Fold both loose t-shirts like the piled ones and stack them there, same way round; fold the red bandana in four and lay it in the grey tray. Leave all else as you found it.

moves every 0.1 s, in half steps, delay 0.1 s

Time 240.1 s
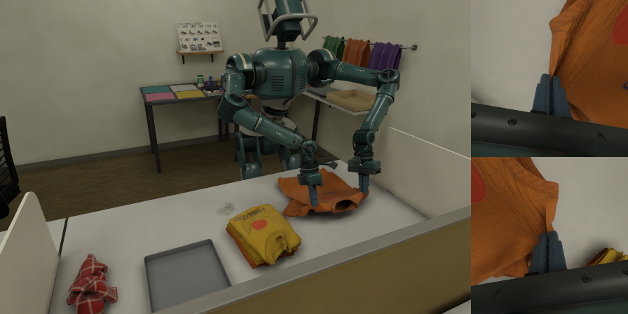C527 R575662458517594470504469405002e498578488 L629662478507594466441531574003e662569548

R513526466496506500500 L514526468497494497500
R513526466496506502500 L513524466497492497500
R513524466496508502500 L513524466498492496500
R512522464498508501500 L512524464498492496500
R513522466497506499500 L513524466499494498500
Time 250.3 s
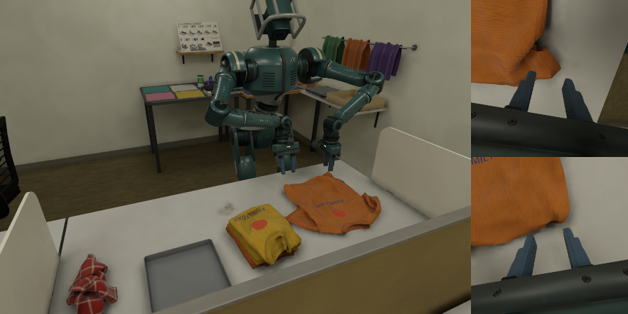C527 R560661515513593465406500465040e484590512 L610665535506600500483501599040e660577575

L505540498499476507500
L502542499498482505500
L500534500499490503500
L500524500
L499512498
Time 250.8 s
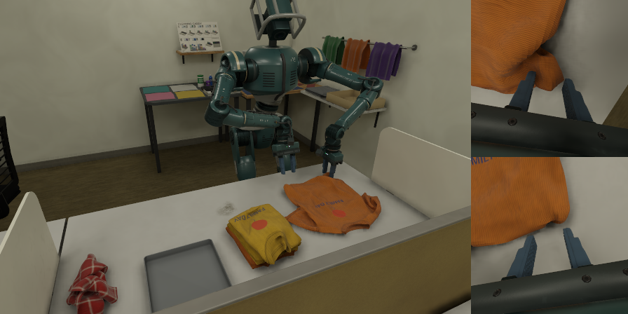C527 R560660515513593465406500465040e484590512 L611675534500600500465500594040e660583577

hold
L500500500500500500497
hold
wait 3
L500502500
L500504500
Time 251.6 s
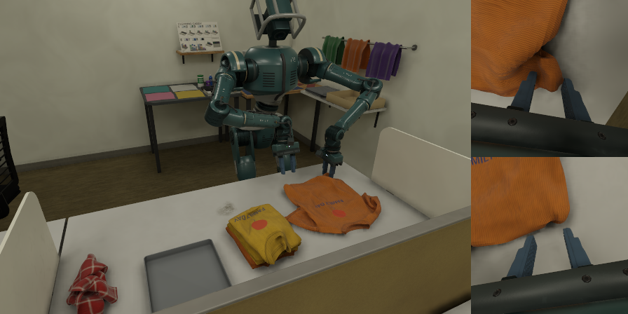C527 R560661515513593465406500465040e484590512 L610676534500600500465500594037e660584577

L500506500
L500508500
L501508502
L501506502
L501508502
